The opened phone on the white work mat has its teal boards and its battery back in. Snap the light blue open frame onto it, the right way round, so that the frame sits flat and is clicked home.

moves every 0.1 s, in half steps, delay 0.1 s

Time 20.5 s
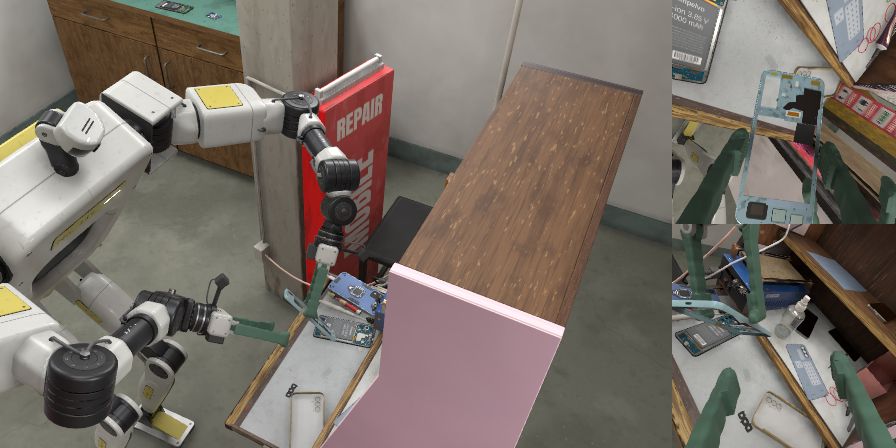C544 R467800467589545509538440429098e396724387 L484813493478579443502442418075e475745606

L516542531517500466500
L518544530517500468500
L518544530517500468500
L517544528519500467500
L518542526519500467500e507500481
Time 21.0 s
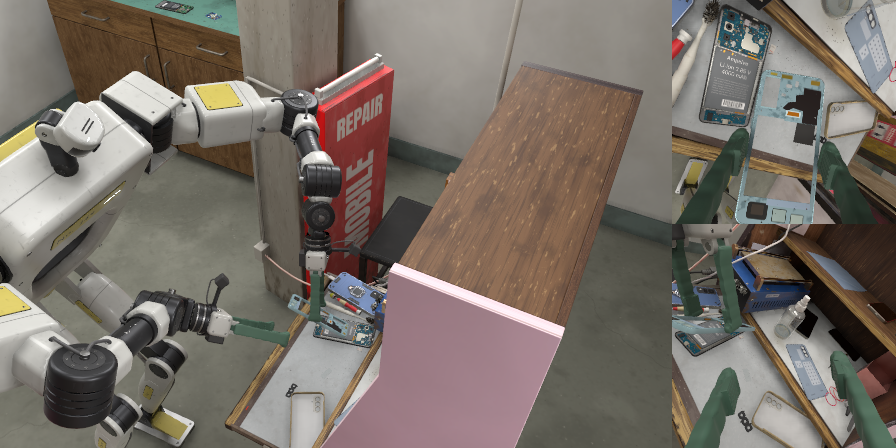C544 R467800467589545509538440429098e396724387 L488824501502589455487456411075e474745607

L518540524520500469500
L517538520522500470500
L516540518522500470500
L517538516524500470500
L516536512525500472500
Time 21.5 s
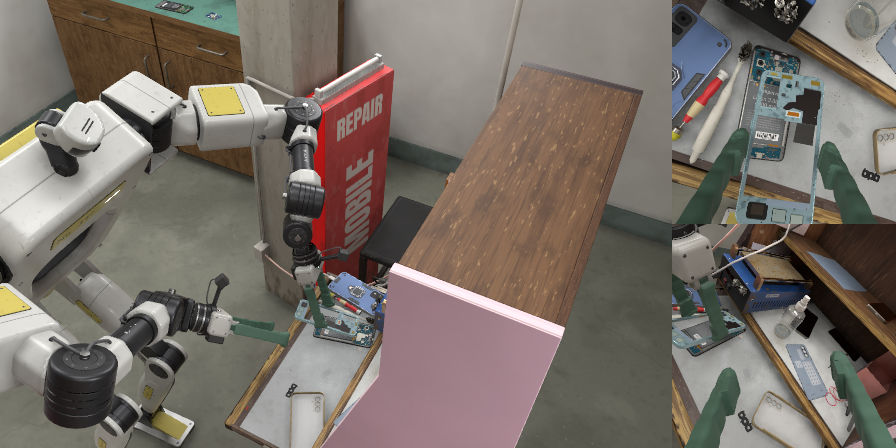C544 R467800467589545509538440429098e396724387 L493835507528592473478479405075e477747600

L519534507523500472500
L518532503520500477500e514506429
L510520499512500486500e510498449
hold
hold
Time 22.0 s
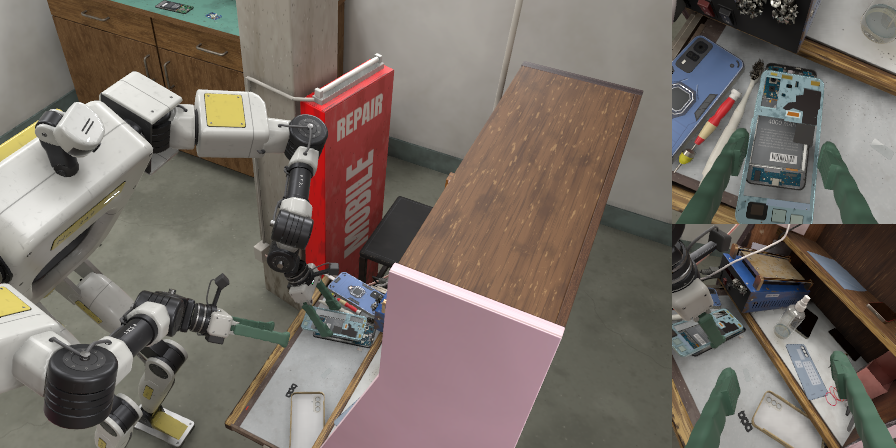C544 R467800466589545509538440429098e396724387 L497842508546588488475500403075e480750584

hold
hold
hold
L520512496503500497500
L535522491506500494500
L531522491506500494500
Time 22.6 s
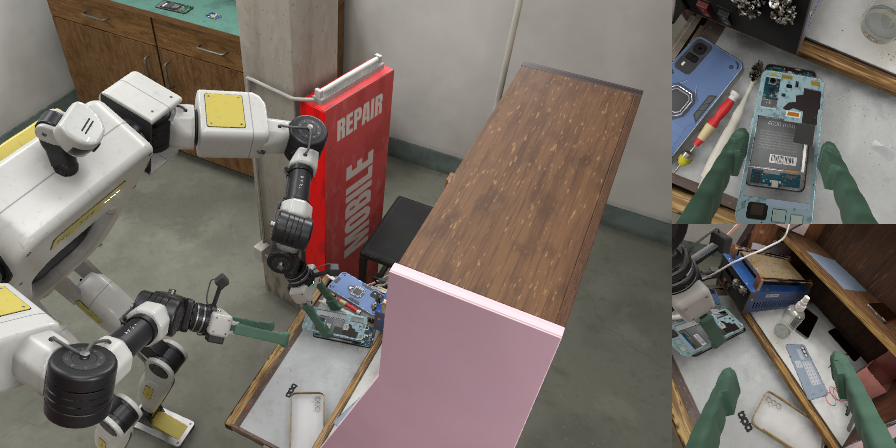C544 R467800467589545509538440429098e396724387 L499843507546588489475501403075e480750582

L519516494505500494500
L508512498
L502510499
L500506500
L502502501
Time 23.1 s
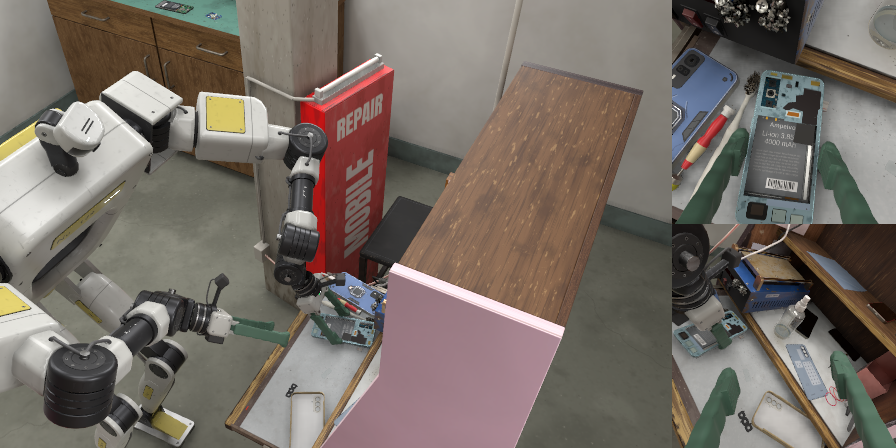C544 R467800467589545509538440429098e396724387 L503848506549587492475505403075e480753579

L504500501
L505500503
L505500503
L503500503
L502502501498500501500
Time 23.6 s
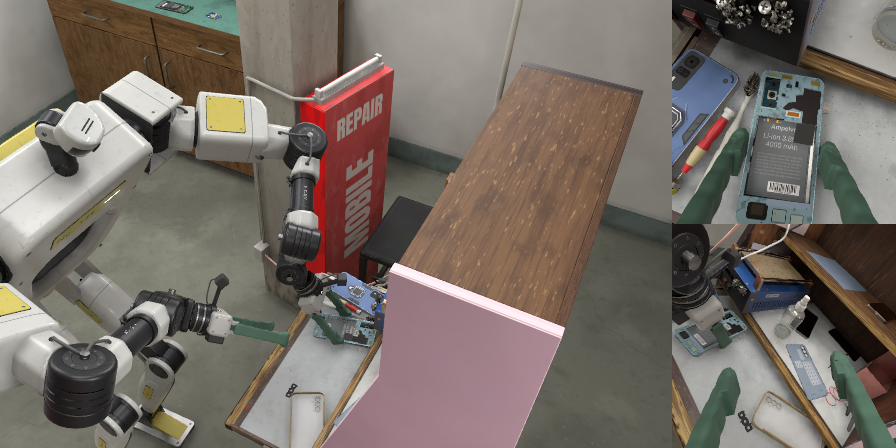C544 R467800467589545509538440429098e396724387 L504848507549587492475505403075e480753580

L502504501495500504500
L502504501494500506500
L501504502494500506500
hold
L500502500
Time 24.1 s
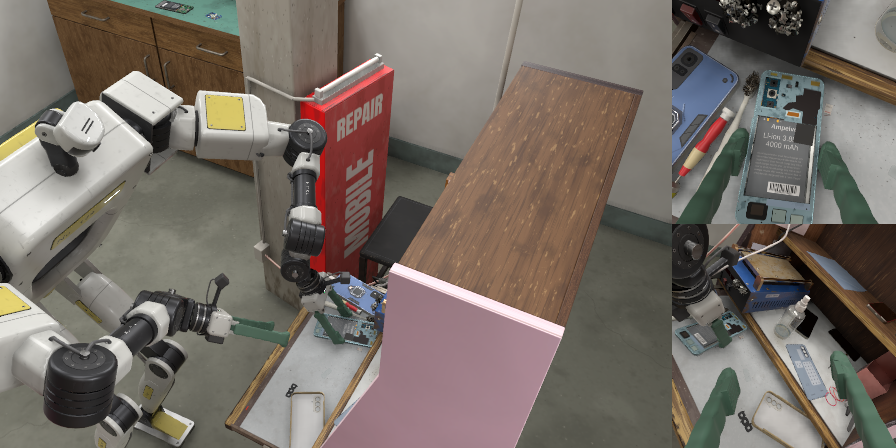C544 R467800467589545509538440429098e396724387 L505849507546588488475500403075e479753584

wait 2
L500502500
L498504501
L498506501
hold
L500508500
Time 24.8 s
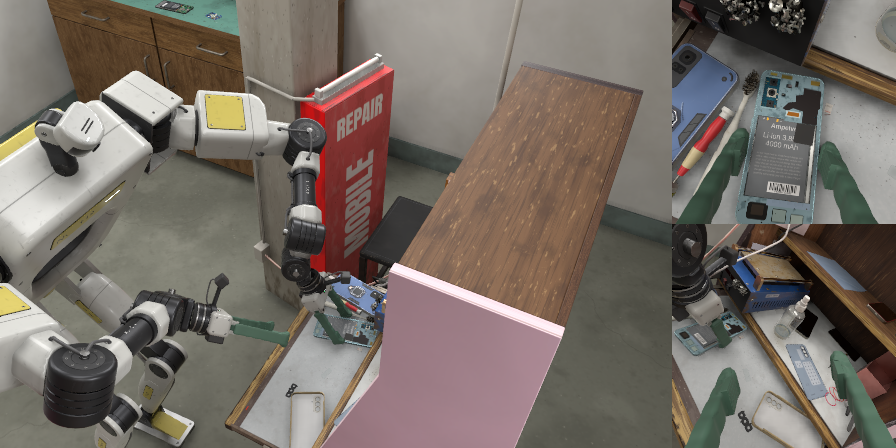C544 R467800467589545509538440429098e396724387 L505849507546588488475499403075e479753585

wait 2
L500504500
L500498500
L500496500
L500492500
hold
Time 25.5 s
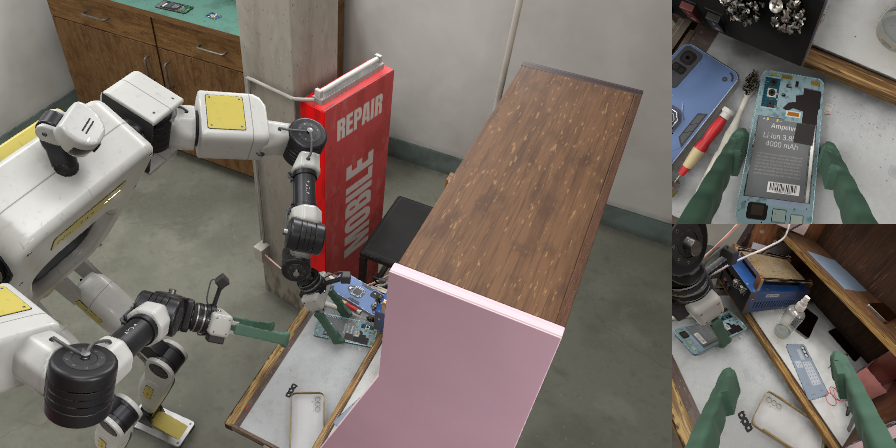C544 R467800467589545509538440429098e396724387 L505849507546588488475500403075e479753584

hold
hold
L499502498
L500506500
L500506500
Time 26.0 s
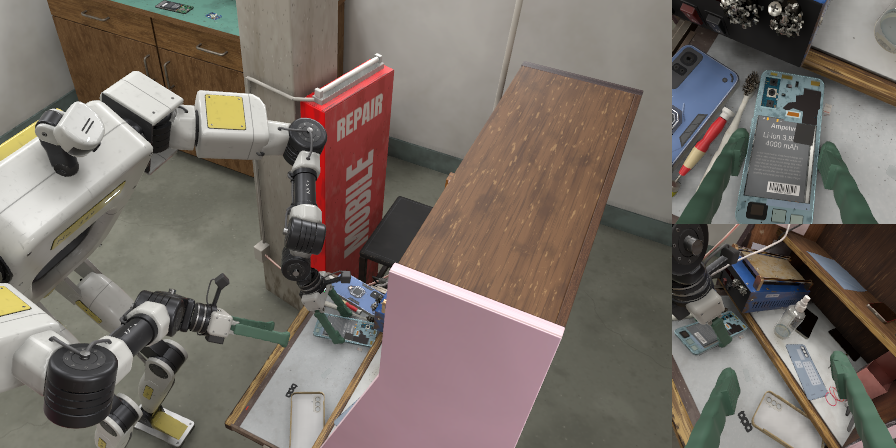C544 R467800467589545509538440429098e396724387 L505848507546588488475500403075e479753584

hold
L500502500
hold
hold
L500502500500502500511
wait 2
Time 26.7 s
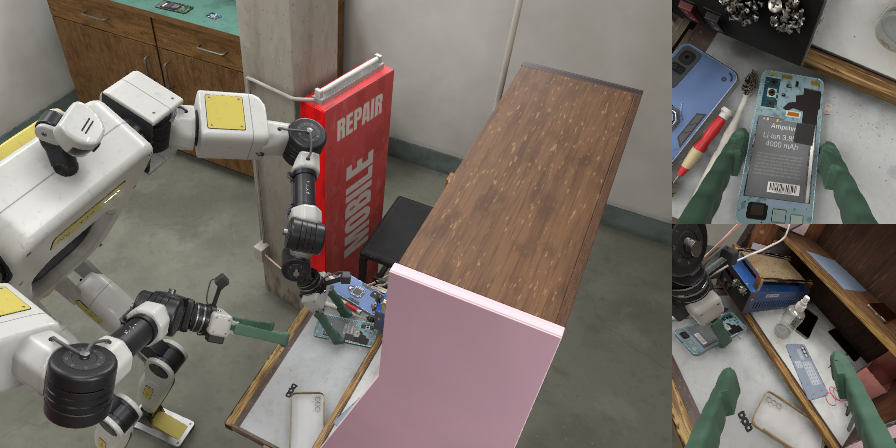C544 R467800467589545509538440429098e396724387 L505849507546588487475499403075e479753585

hold
L500500500
hold
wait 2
L498470501499500496500
L494440502498500492500e506470500
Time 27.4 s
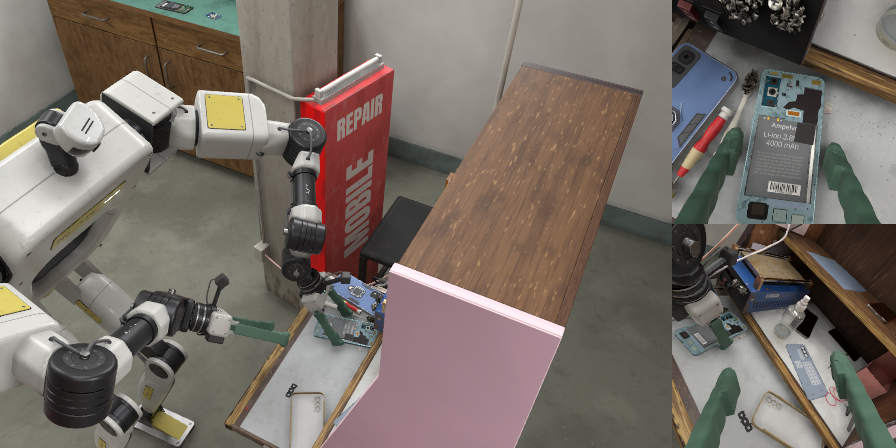C544 R467800467589545509538440429098e396724387 L505849507546588487474499403086e479753585

L485416507497500482500e509460495
L476408509494498475500e515442481
L474426510496498478500e516434464
L476448509497500484500e511440455
L476458509498500486500e510438443
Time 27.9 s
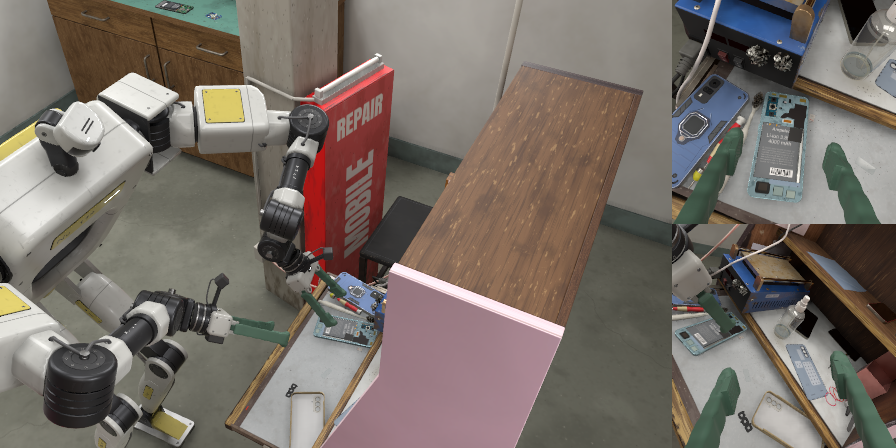C544 R467800467589545509538440429098e396724387 L500829509559579483474499403086e482741583

R500500500 L481466508498498488500e510436436
L494482506e504458457
Le501484481
hold
hold
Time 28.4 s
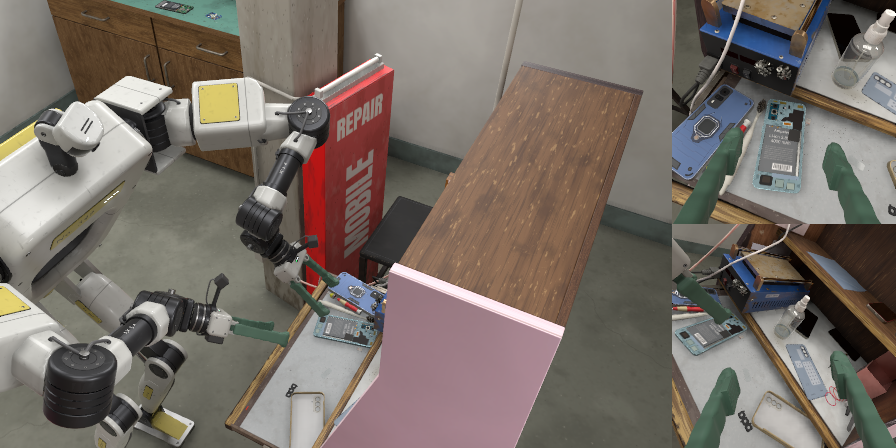C544 R467800467589545509538440429098e396724387 L496822510565574482475499403086e483729573

hold
hold
hold
hold
hold
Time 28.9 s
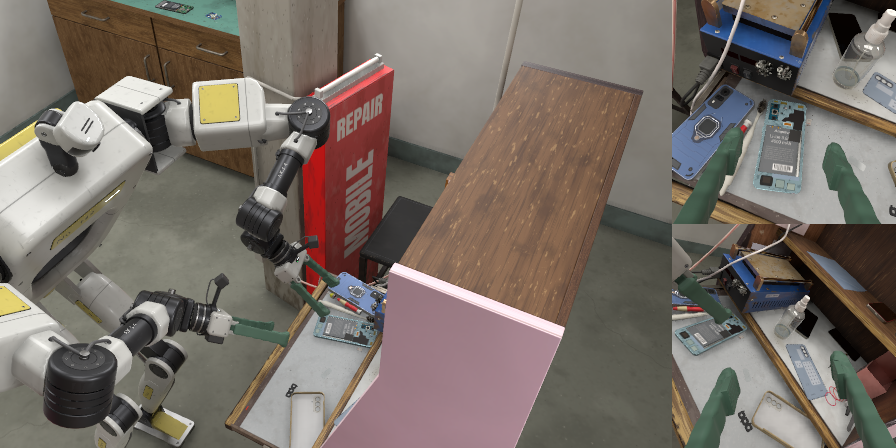C544 R467800467589545509538440429098e396724387 L496822510565574483475500403086e483729572

hold
hold
hold
hold
hold
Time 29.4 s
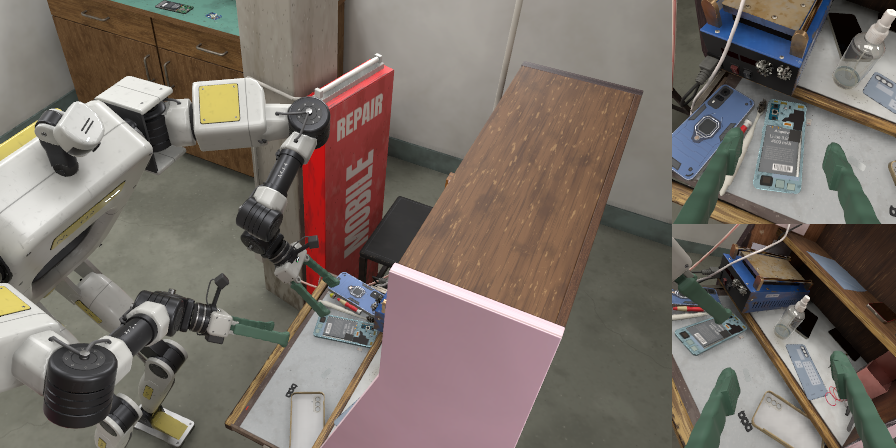C544 R467800467589545509538440429098e396724387 L496822510565574483475500403086e483729572

done
